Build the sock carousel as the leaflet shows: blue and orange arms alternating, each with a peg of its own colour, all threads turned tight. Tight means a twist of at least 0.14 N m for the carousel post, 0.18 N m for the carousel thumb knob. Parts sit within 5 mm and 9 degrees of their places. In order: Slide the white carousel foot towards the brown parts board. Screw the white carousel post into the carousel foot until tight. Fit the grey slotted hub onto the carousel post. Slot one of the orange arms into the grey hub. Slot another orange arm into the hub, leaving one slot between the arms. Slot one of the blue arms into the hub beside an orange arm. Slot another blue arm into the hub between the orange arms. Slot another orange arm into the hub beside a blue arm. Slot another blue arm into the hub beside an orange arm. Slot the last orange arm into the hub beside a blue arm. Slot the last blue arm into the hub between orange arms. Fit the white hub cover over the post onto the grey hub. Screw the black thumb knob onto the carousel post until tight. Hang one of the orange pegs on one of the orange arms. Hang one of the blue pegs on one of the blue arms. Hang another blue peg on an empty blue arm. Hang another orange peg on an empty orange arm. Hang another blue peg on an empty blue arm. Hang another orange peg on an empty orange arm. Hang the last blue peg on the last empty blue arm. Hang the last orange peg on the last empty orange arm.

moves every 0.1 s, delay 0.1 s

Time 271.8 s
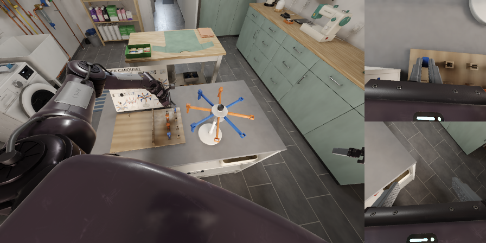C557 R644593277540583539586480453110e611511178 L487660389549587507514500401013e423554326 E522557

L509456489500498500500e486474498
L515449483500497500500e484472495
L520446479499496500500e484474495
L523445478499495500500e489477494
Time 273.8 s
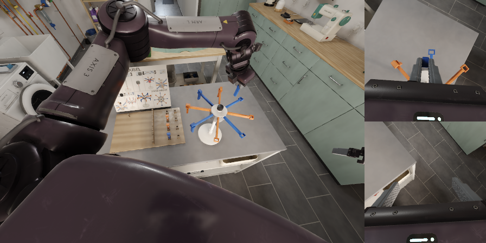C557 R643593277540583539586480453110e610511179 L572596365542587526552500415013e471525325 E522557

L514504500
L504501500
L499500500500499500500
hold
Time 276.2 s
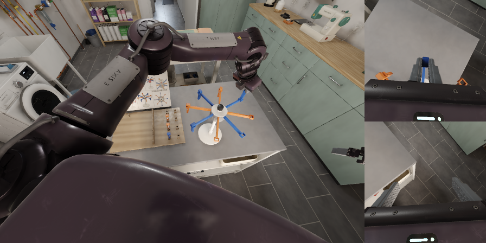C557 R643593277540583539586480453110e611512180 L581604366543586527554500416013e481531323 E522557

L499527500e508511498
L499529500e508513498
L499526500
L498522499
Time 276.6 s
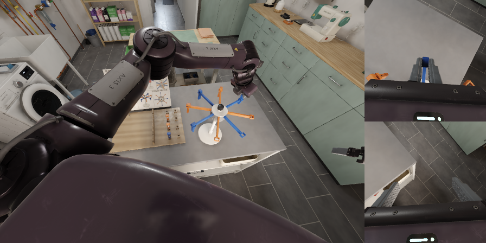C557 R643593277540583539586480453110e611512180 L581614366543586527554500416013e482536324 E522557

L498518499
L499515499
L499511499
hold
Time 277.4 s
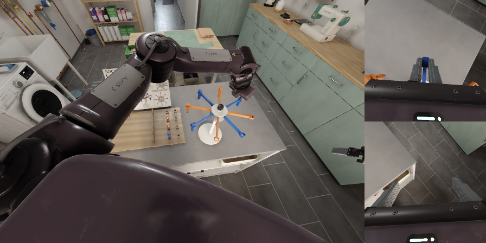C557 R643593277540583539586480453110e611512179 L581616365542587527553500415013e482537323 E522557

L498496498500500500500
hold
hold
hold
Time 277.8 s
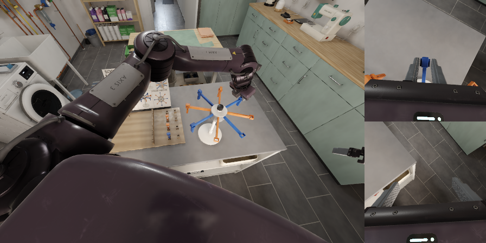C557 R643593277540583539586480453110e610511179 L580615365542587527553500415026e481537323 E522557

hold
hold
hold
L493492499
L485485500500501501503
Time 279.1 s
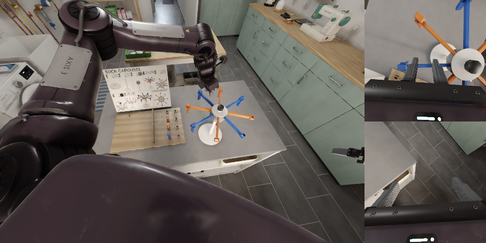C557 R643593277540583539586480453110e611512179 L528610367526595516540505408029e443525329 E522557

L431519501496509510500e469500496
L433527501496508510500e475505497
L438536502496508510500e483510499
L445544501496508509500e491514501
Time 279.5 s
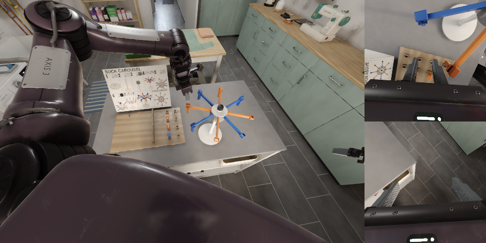C557 R643593277540583539586480453110e611512179 L503619368514599509528505404029e432525327 E522557

L451550501496507508500e494523503
L456551501496506507500e494527503
L462548500497505506500
L469540500498504504500
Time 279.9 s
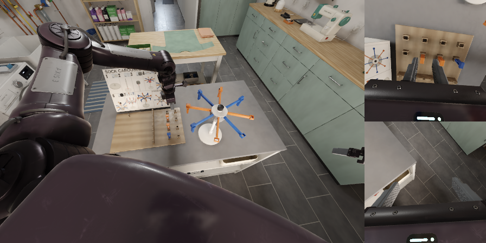C557 R644593277540583539586480453110e611512179 L482642369503600502517501402029e428534328 E522557

L478528500499502502500e497520501
L487516499500501501500e497516500
L494507499
hold
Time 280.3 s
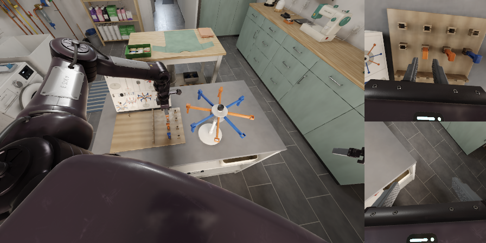C557 R644593277540583539586480453110e611511179 L474653369500600500514500401029e426542328 E522557

hold
hold
hold
hold
L500499499
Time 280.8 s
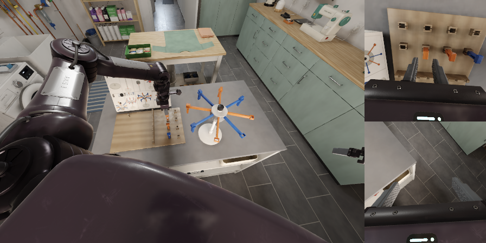C557 R644593277540583539586480453110e611512179 L474653369500600500514500401029e426543328 E522557

hold
L500500499
hold
hold
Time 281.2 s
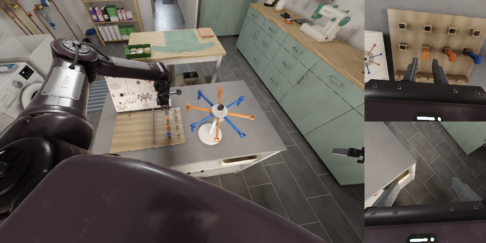C557 R644593277540583539586480453110e611512179 L474653369500600500514500401029e427543328 E522557

L499507499
L499515499
L499520499
L499521499500500500500
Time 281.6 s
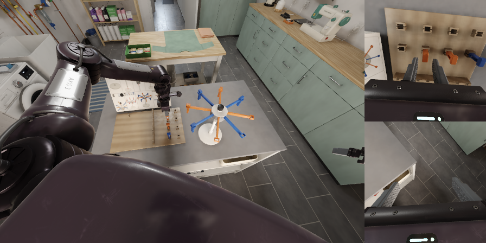C557 R644593277540583539586480453110e611512179 L475657370500600500514500401029e428545328 E522557

L498516499
L499509499
hold
L499500499
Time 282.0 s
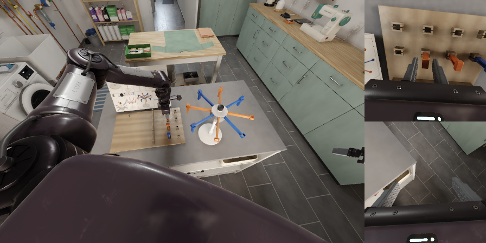C557 R644593277540583539586480453110e611512179 L474664369500600500514500401029e430549329 E522557

L499499499500500500471
L499500499
hold
hold
hold
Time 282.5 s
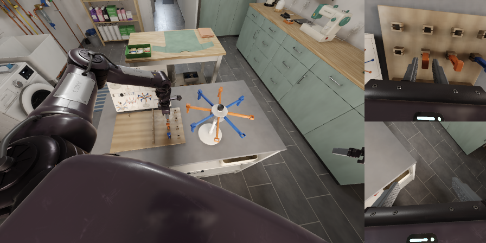C557 R644593277540583539586480453110e611512179 L474664369500600500514500401018e430549329 E522557

hold
hold
hold
L499490500
L500478499500501500500
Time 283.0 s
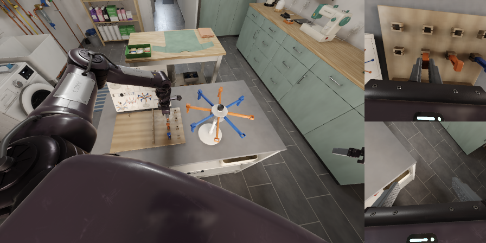C557 R644593277540583539586480453110e611512179 L474664369500600500514500401013e430549329 E522557

L503463495500505500500e493479499
L507453491500511500500e494471498
L512445486500517500500
L517442481499523500500
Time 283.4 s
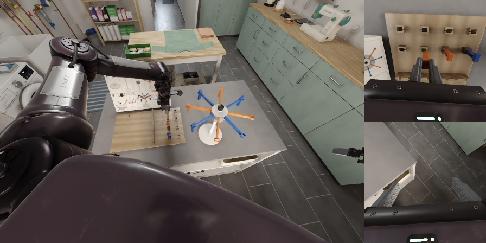C557 R644593277540583539586480453110e611511178 L476649368500600500505500400013e426540328 E522557

L521442477499527500500
L523444474499530500500
L526447472500533500500e511470496
L528450470500535500500e515470496
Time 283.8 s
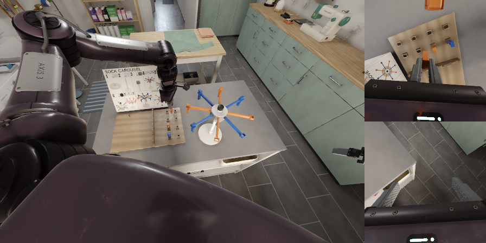C557 R644593277540583539586480453110e611512179 L487621357500600500460500408013e425523325 E522557

L531453467499535500500e519472496
L534457464499536500500e524466493
L536464461500536500500e529466491
L538471459500534500500e531474493
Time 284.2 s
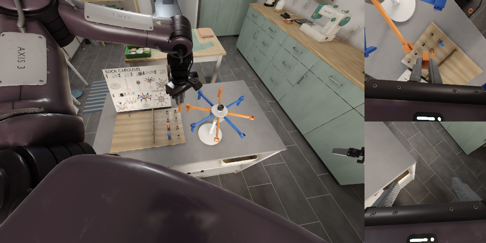C557 R644593277540583539586480453110e611512179 L501601342500600500418500443013e434509321 E522557

L541480456499533500500e535483496
L543489455499532499500e539488496
L543499454499529499500e543493496
L542505455500526499500e546497496
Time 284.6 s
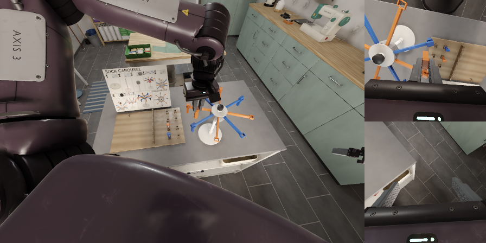C557 R644593277540583539586480453110e611512179 L518594325499600500401499485013e446503320 E522557

L537510460500521499500e543501496
L530512467500515499500
L520509478500509499500
L510506487499505500500
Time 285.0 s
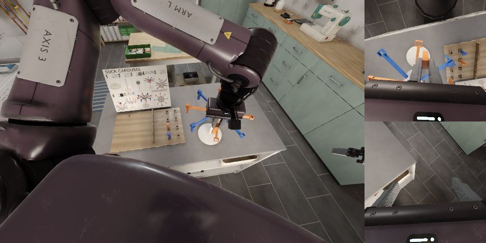C557 R643594277540583539586480453110e610512179 L534598308499600500402499517013e464503318 E522557

L503502494
L499500498500501499500
hold
hold
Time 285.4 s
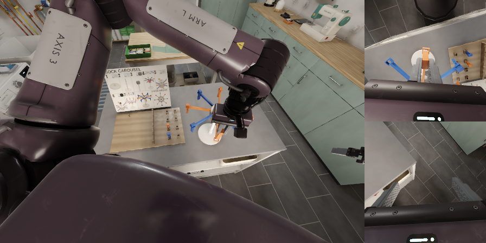C557 R643593277540583539586480453110e610512179 L538600304500600499403500522013e468504317 E522557

L499503499500499500500
L499507499
L499510499
L498510500
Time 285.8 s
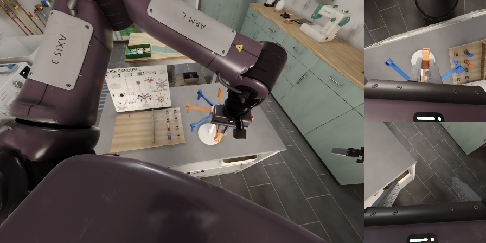C557 R643593277540583539586480453110e611512179 L538601304500600499402500522013e468505318 E522557

L498506500
hold
hold
hold
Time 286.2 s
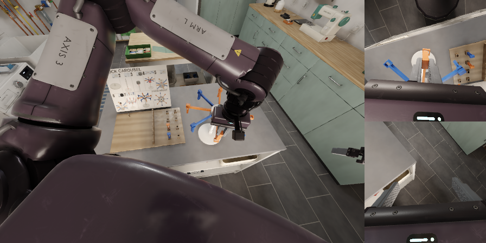C557 R643593277540583539586480453110e611512180 L538603304500600499402500522013e469506319 E522557

L498500501
L497496500
L497494500
L498492499
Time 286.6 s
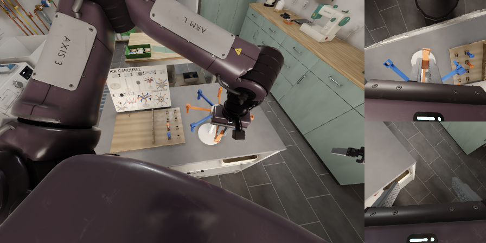C557 R643594277540583539586480453110e611512180 L538602304500600499402500522013e468506318 E522557

L498494499
L498497499
hold
hold
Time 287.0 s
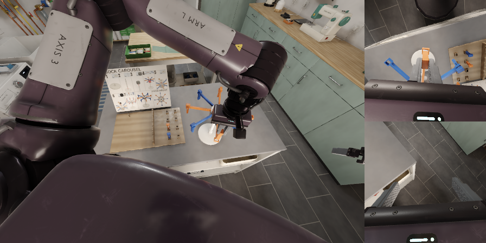C557 R643593277540583539586480453110e611512179 L538600304500600500402500522013e468505318 E522557

hold
hold
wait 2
L498500499
hold
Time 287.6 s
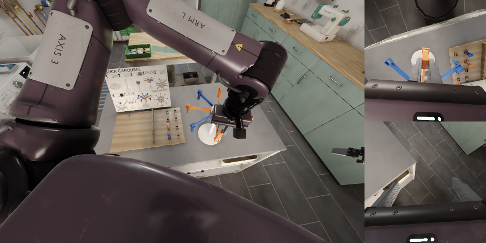C557 R643593277540583539586480453110e611512179 L538601304500600499402500522013e468505318 E522557

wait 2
L498501499
L498503499
L498507499
L498510499
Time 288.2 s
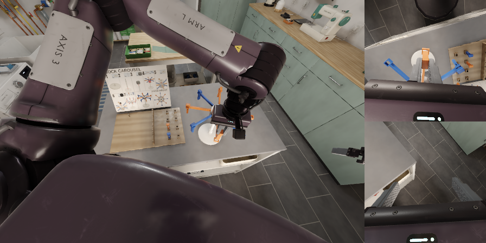C557 R643593277540583539586480453110e611512179 L538602304500600499402500522013e468506318 E522557

L498507499
hold
hold
L498505499
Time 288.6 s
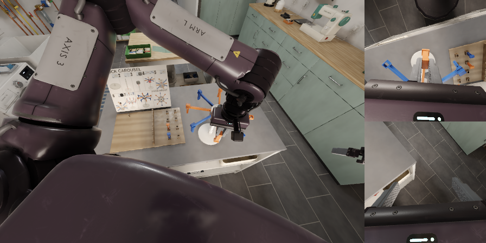C557 R643593277540583539586480453110e611512179 L538604304500600499402500522013e469507319 E522557

L498509499
L498515499
L498521499e509509501
L498525498
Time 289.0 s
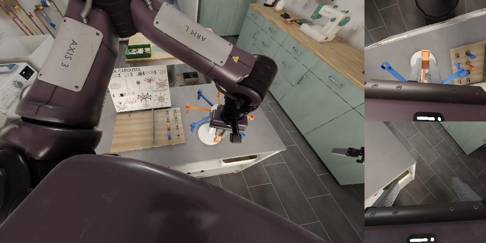C557 R643593277540583539586480453110e611512179 L538609304500600500402500522013e471509319 E522557

L497525498
L497522499
L497519499
L498516499
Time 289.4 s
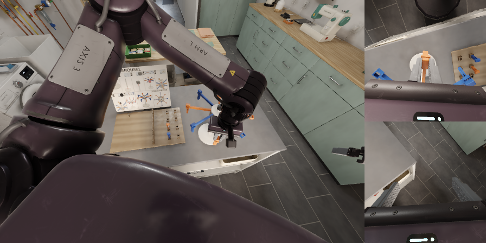C557 R643593277540583539586480453110e611512179 L538617304500600500402500522013e472512320 E522557

L498512498
L497511499
L497510499
L497506499499500501500
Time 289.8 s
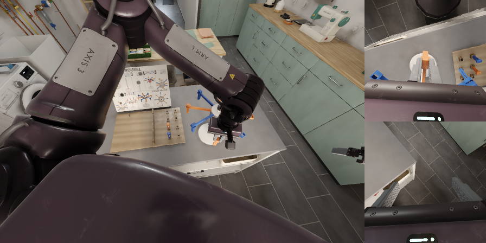C557 R643593278540583539586480453110e611512180 L538618305501600501402501522013e474514322 E522557

L497502500
L497499500
L497497500500500500513
L498497499500500500500
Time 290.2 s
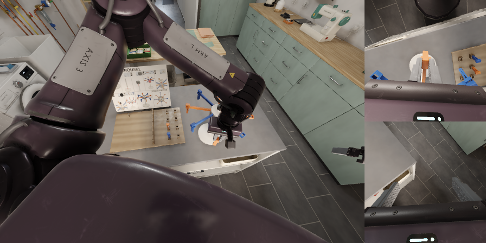C557 R643593277540583539586480453110e611512180 L538617304500600500402500522013e473513321 E522557

L498497499
hold
hold
hold
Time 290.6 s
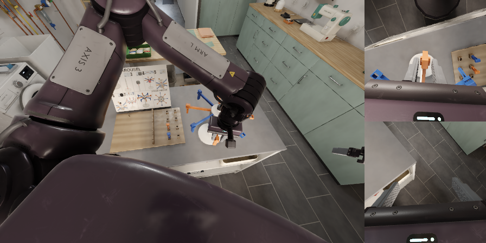C557 R643593277540583539586480453110e610512179 L537617304500600500402500522026e472513321 E522557

hold
hold
L496493499500501500500
L491486498500503500503
L475484497500507501500
